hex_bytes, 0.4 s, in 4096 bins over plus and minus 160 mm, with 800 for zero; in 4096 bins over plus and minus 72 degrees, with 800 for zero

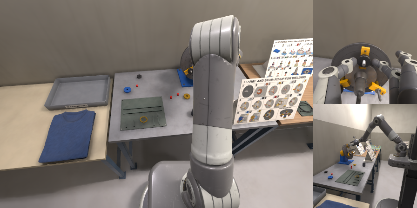R 311 524 811, -11 42 90, 98 -9 16, 42, tips 0 -34 176, 30 94 176, 0 30 178, -30 95 176. Base. Head 0 54. Camera 1694, 0 81 59, 100 0 0

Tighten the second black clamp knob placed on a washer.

8067FC8167FC800569B978008008008008447E48008008008008427DF800800800800800
